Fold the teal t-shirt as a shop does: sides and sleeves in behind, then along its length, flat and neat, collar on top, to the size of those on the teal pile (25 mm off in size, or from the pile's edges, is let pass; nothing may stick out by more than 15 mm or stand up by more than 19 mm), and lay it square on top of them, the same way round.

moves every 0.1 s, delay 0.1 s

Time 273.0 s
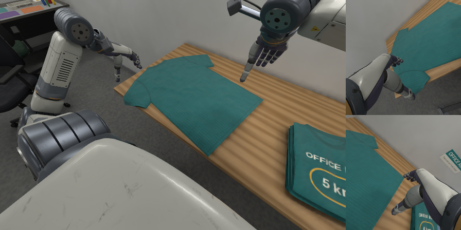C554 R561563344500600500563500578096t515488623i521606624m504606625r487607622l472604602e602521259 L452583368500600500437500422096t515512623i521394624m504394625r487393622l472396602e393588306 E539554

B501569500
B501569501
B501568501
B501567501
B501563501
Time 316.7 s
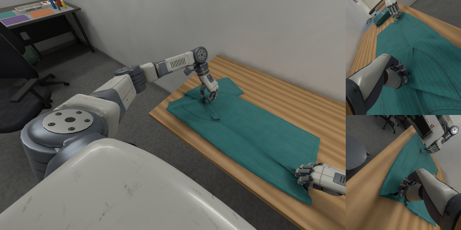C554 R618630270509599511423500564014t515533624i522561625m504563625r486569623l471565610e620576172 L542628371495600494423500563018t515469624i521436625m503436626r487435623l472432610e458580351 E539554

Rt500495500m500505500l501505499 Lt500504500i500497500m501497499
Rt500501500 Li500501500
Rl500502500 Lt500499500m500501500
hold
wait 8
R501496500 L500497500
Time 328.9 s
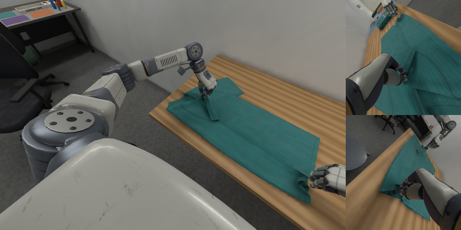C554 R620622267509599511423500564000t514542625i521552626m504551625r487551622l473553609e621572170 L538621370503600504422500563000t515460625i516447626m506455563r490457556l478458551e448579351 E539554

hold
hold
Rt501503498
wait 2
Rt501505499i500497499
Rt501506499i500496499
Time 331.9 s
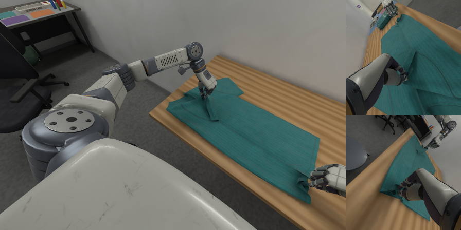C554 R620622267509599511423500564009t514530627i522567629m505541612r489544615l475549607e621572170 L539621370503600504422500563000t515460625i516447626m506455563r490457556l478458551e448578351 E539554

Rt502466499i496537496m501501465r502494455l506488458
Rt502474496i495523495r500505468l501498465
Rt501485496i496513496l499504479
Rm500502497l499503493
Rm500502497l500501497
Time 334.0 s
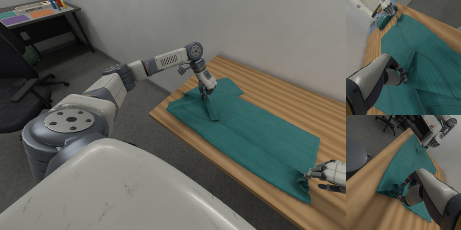C554 R621623270506599508423500564015t515526624i516567625m506544574r491540566l479539559e622576175 L539621370503600504423500563000t515460625i516447626m506455563r490457556l478458551e448578351 E539554

R501500504499500501500t501514496i502486496m500500499r500500498l500500499
R501500503t499496501i499503501r499500500
R500501503t500505499i500495499m500500499
R500501503499500501500t499494502i498506502m500500501r500500501l500500501
R501501504t500504499i500497499m500500501
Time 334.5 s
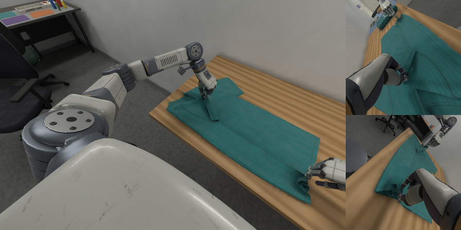C554 R621623272505600507423500564004t515533623i516560624m506544573r490540565l479539559e622577177 L539621370503600504423500563000t515460625i516447626m506455563r490457556l478458551e448578351 E539554

R501500504t500497501i500504501
R501500503499500500500i500503501
R501501503
R501501503499500501500
R501501503
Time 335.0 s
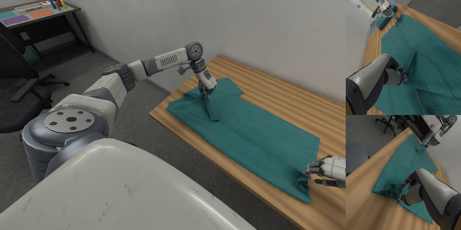C554 R622624273504600505423500564009t515530624i516564626m506544574r490540566l479539559e622578179 L539621370503600504423500563000t515460625i516447626m506455563r490457556l478458551e448578351 E539554

R501501503
R501501503499500500500
R500502503
R500505503
R500507502
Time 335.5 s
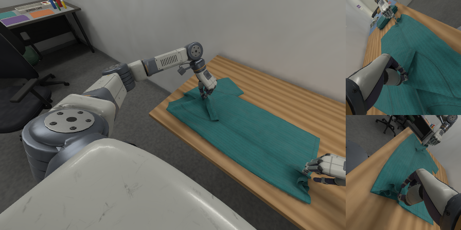C554 R622625275504600504423500564009t515530624i516564626m506544574r490540566l479539559e622579182 L539621370503600504423500563000t515460625i516447626m506455563r490457556l478458551e448578351 E539554

R501508501
R501507501
R500507501
R500508501
R500508501
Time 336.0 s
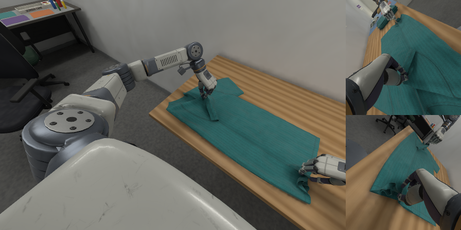C554 R622628276504600504423500564009t515530624i516564626m506544574r490540566l479539559e622581183 L539621370503600504423500563000t515460625i516447626m506455563r490457556l478458551e448578351 E539554

R501508501
R501507501
R500505501
hold
hold
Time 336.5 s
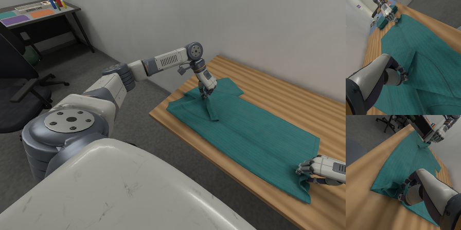C554 R622631276504600504423500564009t515530624i516564626m506544574r490540566l479539559e622582183 L539621370503600504423500563000t515460625i516447626m506455563r490457556l478458551e448578351 E539554

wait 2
R501500501
R501500502t500505500i500495500
hold
R500500501t500505500i500494500
Rt500504500i501494500
Rt500504500i501494500
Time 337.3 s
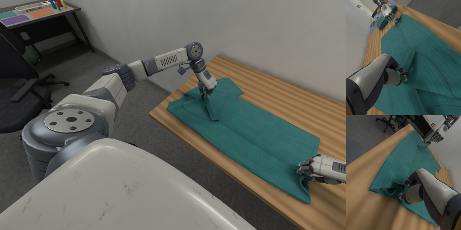C554 R622631277504600504423500564001t515535624i516559626m506544574r490540566l479539559e622582184 L539621370503600504423500563000t515460625i516447626m506455563r490457556l478458551e448578351 E539554

Rt500504500i501494500
Rt500504500i501494499
Rt500504500i501494498
Rt500505500i501493498
Rt500507499i501494498
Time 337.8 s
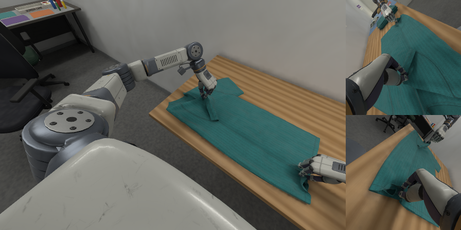C554 R622631277504600504423500564000t515538625i517553626m506544574r490540566l479539559e622582184 L539621370503600504423500563000t515460625i516447626m506455563r490457556l478458551e448578351 E539554

Rt500510497i501491497
Rt502525489i504476489m500500498r500501498l500500498
Rt504537480i507463479m500500497r500500497l501500497
Rt506540477i509460475m500500497
Rm500500497r500500497l501501497
Rm500500497r500500497
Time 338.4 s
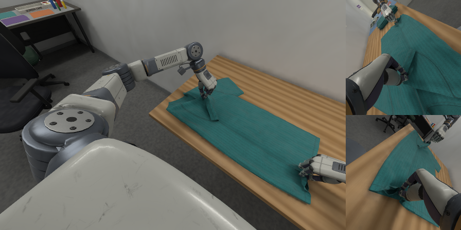C554 R622631277504600504423500564000t515539625i516553626m506544571r490540563l479539557e622582184 L539621370503600504423500563000t515460625i516447626m506455563r490457556l478458551e448578351 E539554

Rm500500497l500500498
Rm500500497r500500497l500500498
Rm500500497l500500498
Rm500500497r500501497l500501498
Rm500500497l500501498
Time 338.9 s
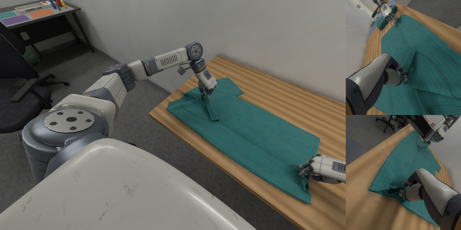C554 R622631277504600504423500564000t515540625i516553626m506544566r491540559l479540553e622582184 L539621370503600504423500563000t515460625i516447626m506455563r490457556l478458551e448578351 E539554

hold
Rm500501498r499501499l500501499
Rr499501499l500501499
hold
Rr500501499
hold
R501497498r500501499
R501494497
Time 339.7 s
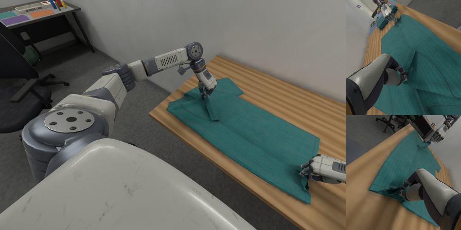C554 R622631277504600504423500564000t515540625i516553626m506545563r490542556l478542551e622582184 L539621370503600504423500563000t515460625i516447626m506455563r490457556l478458551e448578351 E539554

R501492496
R501493496
R502493496
R502493496
R501492496
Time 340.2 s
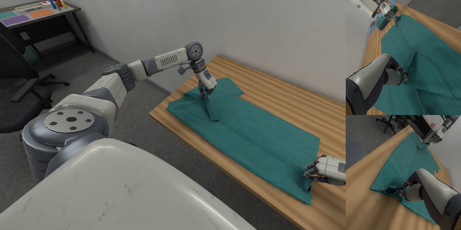C554 R623628275504600504423500564000t515540625i516553626m506545563r490543556l478542551e622580182 L539621370503600504423500563000t515460625i516447626m506455563r490457556l478458551e448578351 E539554

R501493496
R501495497
Re502495499
hold
hold
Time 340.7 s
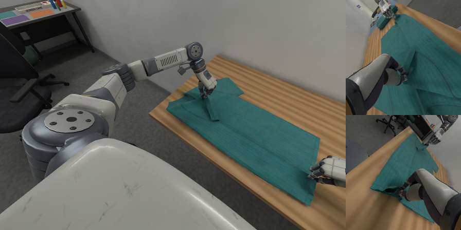C554 R623625273504600504423500564000t515540625i516553626m506545563r490543556l478542551e623578181 L539621370503600504423500563000t515460625i516447626m506455563r490457556l478458551e448578351 E539554

hold
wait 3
R497496496499500501500 L494489493498500501500
R494491491498501502500 L487477485497500503500
R493487488498501502500 L482470480496499504500
R493487488498501502500 L482470479495499505500
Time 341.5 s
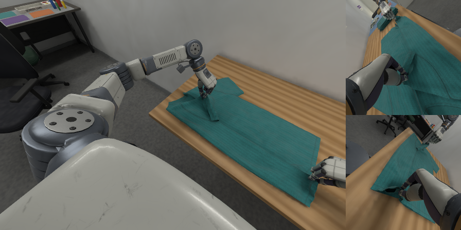C554 R622623271502600502423500564000t515540625i516553626m506545563r490543556l478542551e622576178 L535615366501600501422500563000t515460625i516447626m506455563r490457556l478458551e444576351 E539554

R493488488498501502500 L483471480494499505500
R493489489498501502500 L483470481494500504500
R493488489498500502500 L483471481495499504500e486486501
R492487488497500502500 L482470479495499504500
R493487488497501502500 L483471480495499505500
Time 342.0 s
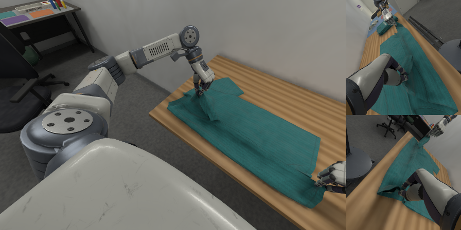C554 R618617265499600499424500565000t515540625i516553626m506545563r490543556l478542551e622572173 L526600355494600493421500562000t515460625i516446626m506455563r490457556l478458551e437570352 E539554

R493488489498501502500 L483471480494500505500
R493489489498501502500 L483472481494500504500
R493489488498501502500 L483473481495499504500
R493490488497501502500 L483475481495499504500
R493491488497500502500 L483479480495499504500
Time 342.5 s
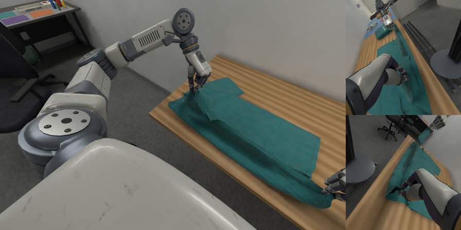C554 R615611259496600495425500566000t515540625i516553626m506545563r490543556l478542551e622567168 L517586345487598484421499561000t515460625i516446626m506455563r490457556l478458551e432565352 E539554

R492494488498500502500 L484484480495500504500
R492495488498500502500 L484489481496500503500
R492498488497500502500 L484493481497500502500
R492499488497500502500 L483497481497500502500
R491500487497500502500 L484499482497500502500
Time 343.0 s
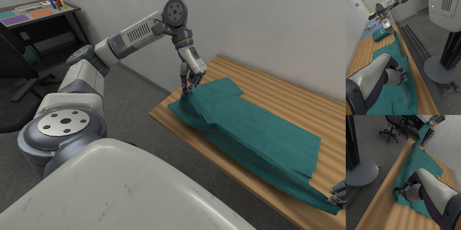C554 R611608253493599491425501566000t515540625i516553626m506545563r490543556l478542551e620564164 L509579335482596478420499561000t515460625i516446626m506455563r490457556l478458551e425563350 E539554

R492500487498500502500 L484500482498500502500
R492500488498500503500 L485501482498500502500e483494493
R492501488498500502500 L485503483497500502500e485493493
R491502489 L486505484497500502500
R492504489499500501500 L487506484498500502500
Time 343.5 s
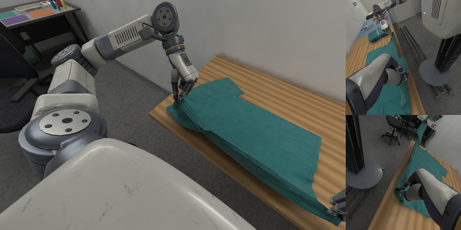C554 R606608247489599487425500566000t515540625i516553626m506545563r490543556l478542551e618559159 L501580326479594474420499561000t515460625i516446626m506455563r490457556l478458551e417560346 E539554

R492504489 L487507484
R492504489 L487509485499500501500
R492505490 L488510485498500501500
R492505490 L488510485498500501500
R493505490 L488510486498500501500
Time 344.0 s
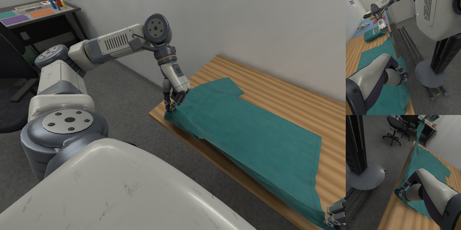C554 R602610242488598487425500566000t515540625i516553626m506545563r490543556l478542551e616553155 L495584318477593471420499561000t515460625i516446626m506455563r490457556l478458551e409559342 E539554

R493505490 L488509486
R492505490 L488509485499500501500
R492505490 L488510485499500502500
R492505489 L488510486498500502500
R493505490 L488510486
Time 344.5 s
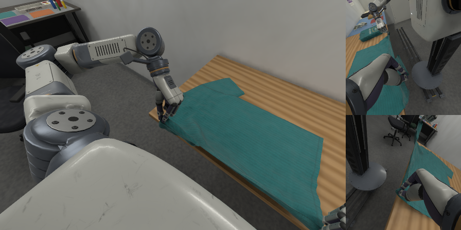C554 R598613237488598487425500566000t515540625i516553626m506545563r490543556l478542551e614547151 L489589311475592470421498561000t515460625i516446626m506455563r490457556l478458551e403556337 E539554

R493505490 L488510485498500501500
R493504490 L488509486
R495503493 L492506491
hold
hold
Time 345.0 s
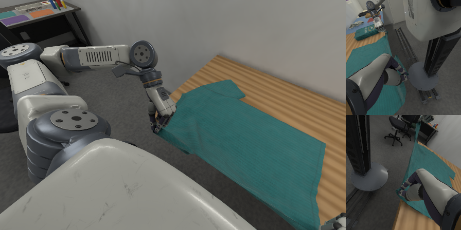C554 R595615232488598487425500566000t515540625i516553626m506545563r490543556l478542551e612543149 L484593305474591468421499561000t515460625i516446626m506455563r490457556l478458551e398553333 E539554

hold
hold
hold
hold
hold
hold
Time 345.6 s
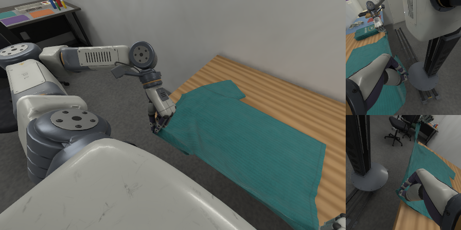C554 R595615232488598487425500566000t515540625i516553626m506545563r490543556l478542551e612543149 L484593305474591467421499561000t515460625i516446626m506455563r490457556l478458551e398553333 E539554

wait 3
R504499502499501500500 L508495506500500501500
R508498504497501501500 L516490512499499502500
R511497506496501502500 L521487516
R511497507497501503500 L521488516499499501500
R511497506497501503500 L520488515499499502500
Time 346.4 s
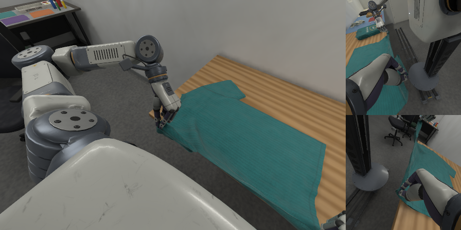C554 R598614234486598483426501567000t515540625i516553626m506545563r490543556l478542551e614547151 L489589309472590466420498560000t515460625i516446626m506455563r490457556l478458551e406559339 E539554

R510497505497501502500 L520487514500498502500
R510498505496501502500 L520487515e526505515
R510497506497501502500 L520488515499499501500
R511497506497501502500 L520489515499499501500
R510498505497501502500 L519490514499498502500
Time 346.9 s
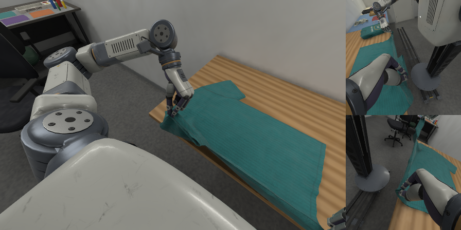C554 R602613236482596479427502568000t515540625i516553626m506545563r490543556l478542551e616553154 L499584316471589465419497558000t515460625i516446626m506455563r490457556l478458551e416562345 E539554

R509499505496501503500 L517492514500497502500
R508499506496501503500 L514495513500497503500
R508499507496501503500 L513498513499497503500
R507500507495501502500 L512501513499497503500
R506502507495501502500 L512506513499497503500t506460477
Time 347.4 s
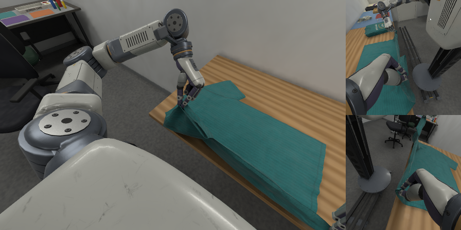C554 R607612239477593473428503570000t515540625i516553626m506545563r490543556l478542551e619562161 L507580324469587462416494554000t515459625i516446626m506455563r490457556l478458551e427564350 E539554

R506504507496501502500 L512509513500496503500
R506506506496502503500 L512512514500496503500
R505506506496502503500 L512514514500496503500
R505506506495502502500 L511516514500497503500
R506507507495501502500 L511516514500497503500
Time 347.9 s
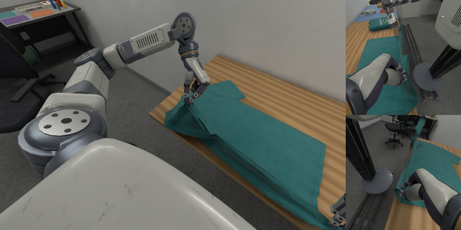C554 R610614243472590466430505571000t515540625i516553626m506545563r490543556l478542551e621568167 L513586330467585459413490549000t515459625i516446626m506455563r490457556l478458551e433567352 E539554

R506507507495501502500 L512516514500496504500
R505506507496502502500 L511515513500496503500
R503504504 L507509509500498502500
hold
R500500500500500500500
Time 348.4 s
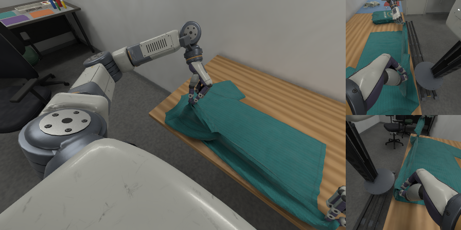C554 R612617245468587461432507573000t515540625i516553626m506545563r490543556l478542551e621572171 L518592336464583457412485545000t515459625i516446626m506455563r490457556l478458551e438569352 E539554

hold
L500500500
hold
hold
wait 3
R502503502499500501500 L504507505500499501500
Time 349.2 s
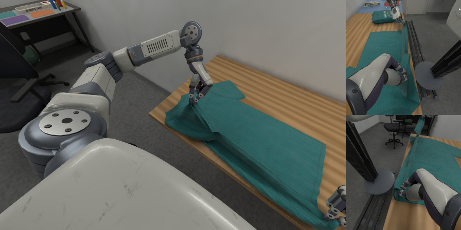C554 R612617245468587461432507573000t515540625i516553626m506545563r490543556l478542551e622572172 L518592336464583457412485545000t515459625i516446626m506455563r490457556l478458551e438569352 E539554

R503506504498500502500 L508515511500498501500
R504508506497500502500 L511520514500498501500
R504508506497500502500 L512520514501498502500e510503501
R505507506498501501500 L511519513501498502500
R504507505498501501500 L511518513501498501500
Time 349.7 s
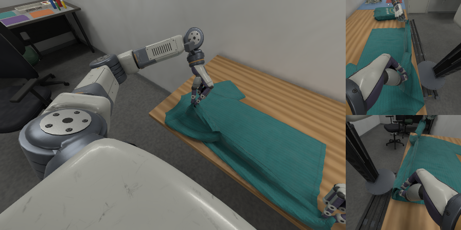C554 R613620247466584458431508572000t515540625i516553626m506545563r490543556l478542551e622576176 L522600341464582456411483542000t514459625i516446626m506455563r490457556l478458551e443571353 E539554

R504507505498500501500 L510519513501498501500
R504508506497500502500 L511519514501498501500
R504508506497500502500 L511520514501498502500
R504508506497501502500 L511519514501498501500
R504507506498501501500 L510519513501498501500
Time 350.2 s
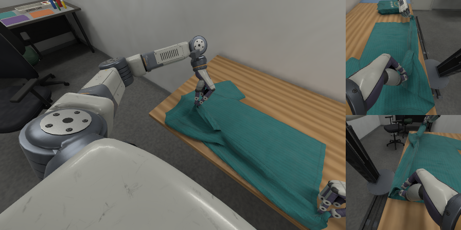C554 R615623250463582455432509572000t515540625i516553626m506545563r490543556l478542551e622579181 L527608347463582456410481539000t514459625i516446626m506455563r490457556l478458551e448574353 E539554

R504507505498500501500 L510519513501498501500i509541474
R504507505498500501500 L511519513501497502500
R504508506497500502500 L511519514
R504508506497501502500 L511519514501498501500
R504508506 L511520514501498501500
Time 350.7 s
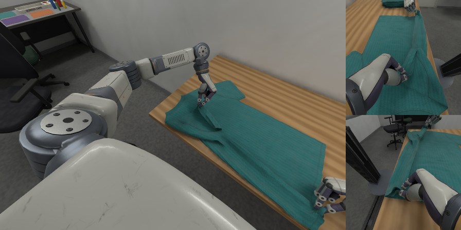C554 R617627253461578452432511573000t515540625i516553626m506545563r490543556l478542551e622582187 L533619355463581455409478535000t514459625i516446626m506455563r490457556l478458551e457577352 E539554

R504507505498500501500 L511519513501498501500
R504507505497500502500 L510519513501498502500
R504507506 L510519513501498502500
R504507505498500501500 L510518513501498501500
R502505503 L507511508
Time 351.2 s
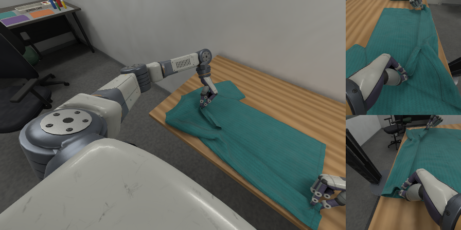C554 R619631255458575449432512573000t515540625i516553626m506545563r490543556l478542551e622584193 L538628361463581455408475532000t514459625i516446626m506455563r490457556l478458551e467579351 E539554

R501502501499500500500
L500500500
hold
hold
hold
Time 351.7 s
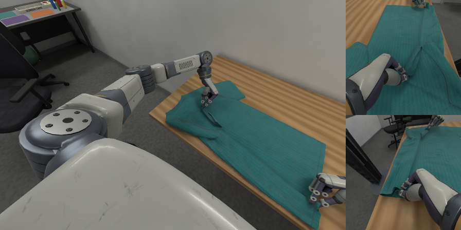C554 R620632256458574448432512572000t515540625i516553626m506545563r490543556l478542551e622585194 L539630363463581455408475531000t514459625i516446626m506455563r490457556l478458551e468579351 E539554

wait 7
R500500501
R501500503 L501500501
R502500505 L501501501
R503501506 L502502502
R504501505
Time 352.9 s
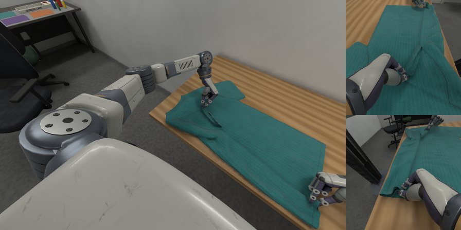C554 R620631257458575448432512572000t515540625i516553626m506545563r490543556l478542551e622585196 L540631363463581455408475531000t514459625i516446626m506455563r490457556l478458551e469579351 E539554

R504500505 L501502501
R503500505t505540478i508461476 L501501501i509541475
R502500504t504528486i506472485m500499502r500499502l500499501 L501501501t504472486i506529485m500501502r500501502l500501501
R502500502t501504496i501496496m500500506r500498506l501498505 Lt502497496i501505496m500500506r500502506l501501503
R502500500t500487499i499514499m500499510r500497507l500499506 L501500500t501514499i499484500m500503509r500503507l501503506
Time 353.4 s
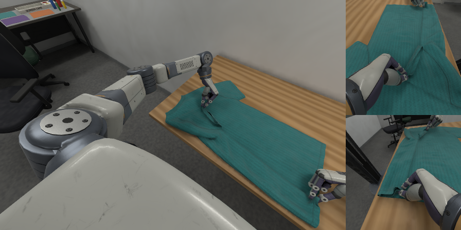C554 R622632259458574448432512572000t515539625i516553626m506544564r490542557l478541551e622585199 L540631364463581455408475531000t514460625i516446626m506456564r490458557l478459551e470579351 E539554

R502500500t500484500i499517500r500499507l501498507 L501500501t501517500i499481500m500502506r500501507l501502507
R502500500t500483501i498519500 L501500501t500518501i498482500m500500502
R502500500t500493500i499508500m500500502r500501503 Lt499508500i499494499m500500502r500500503
Rt500499500i500501500r500500502l500500501 Lt500501500i500501500l500500501
R502500499 L501500501m500500502
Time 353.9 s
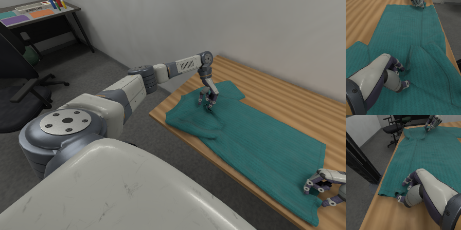C554 R623632259458574448432512572019t515523624i515572625m506544574r490540565l479539559e622585199 L540631364463581455408475531020t515477624i515428625m506457572r490460565l479461559e470579350 E539554

Ri500498500 Li500502500m500499502
R502500500
R502500500
R502499500501500500500 L500499501
R504494501504500498500 L502494505503500498500
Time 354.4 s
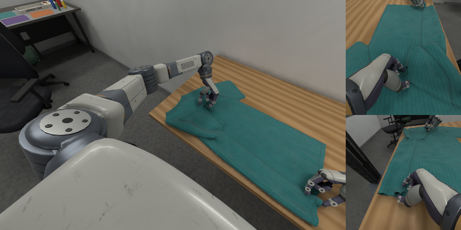C554 R624632259458575448432512572018t515524624i515570625m506544574r490540566l479539560e622585199 L541631364463581455408475531017t515476624i515430625m506457574r490460566l479461559e471579350 E539554

R508488503508499495500e504491492 L503489508506500495500e493492505
R510485504510498493500e505489491 L503486510507500494500
R509484504511498493500 L503485510508500493500
R506484501512498492500 L501484507509502491500
R504484498514497491500 L497483503510504489500
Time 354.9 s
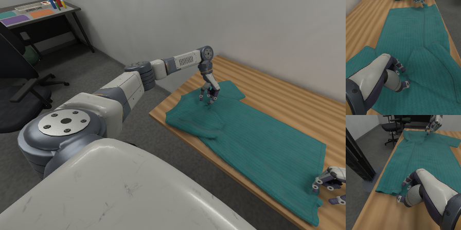C554 R628626261466585459431508572018t515524624i515570625m506544574r490540566l479539560e624580194 L542625369470589464406480529017t515476624i515430625m506457574r490460566l479461559e466576352 E539554

R502484495515496490500 L494484501511505488500
R501484495514497491500 L494484501511505489500
R500490497509498494500 L496490501507504493500
hold
hold
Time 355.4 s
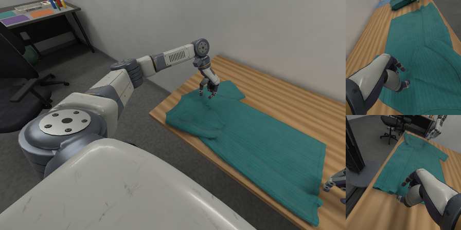C554 R629619260481595476429503570018t515524624i515570625m506544574r490540566l479539560e624577185 L541619370483597481406491534017t515476624i515430625m506457574r490460566l479461559e456575353 E539554

hold
hold
R496500497501500499500t500502500i500498500 L491500495500506498500t500508500i500492500
R492501494503499498500t501511498i501490498m500500498r500500498l500500498 L482501490501512497500
R489502492504499497500t500503500i500497500m500500501r500500499l501500500 L476501487502515496500t500507500
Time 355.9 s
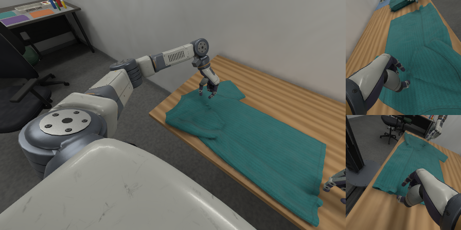C554 R628620260482596477429503570016t515525624i515569625m506544574r490540566l479539560e623576182 L539619369484597481408492539023t515479624i515426625m506457574r490460566l479461559e453575353 E539554

R488502492504498497500t501512497i501489497m500500498r500500498l500500498 L476501487502515496500
R489502492504498497500t499496501i499503501m500500501r500500501l500500501 L476501487501515496500e479498498
R490502493504499497500i499504501 L477501487501515496500
R490502493504499497500 L476502487501515496500
R489502492504499498500 L476502487501515496500
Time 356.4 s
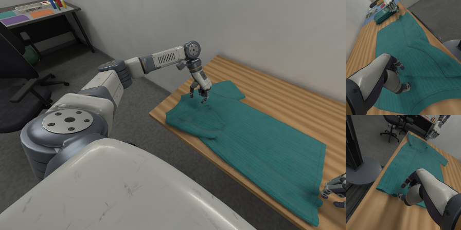C554 R623621256487598484427502568011t515529624i515566625m506544574r490540566l479539559e622574173 L527620363487598489421497561030t515484624i515422625m506457574r490460566l479461559e442575351 E539554

R489501492504498498500 L476501488501516496500
R489501493504498497500 L477501488501515496500
R490502493504499497500 L476501488502515497500
R489502493504499497500 L476502487502515497500
R489502492504499497500 L476501487501516496500
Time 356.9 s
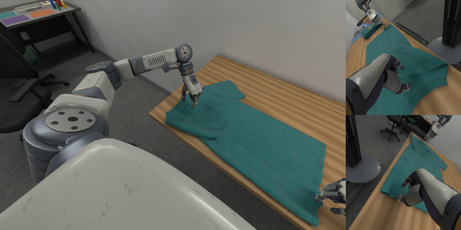C554 R618622253492599490425501567013t515527624i515567625m506544574r490540566l478539560e620569166 L515621357491599495439499579030t515484624i515422625m506457574r490460566l479461559e433575349 E539554

R489502492504498497500 L476501487501516496500
R489502492504498497500 L476501487501515496500
R489502493504499497500 L477502488502515496500
R490503493504499497500 L477503488502515496500
R490504494504499498500 L479504489501515497500
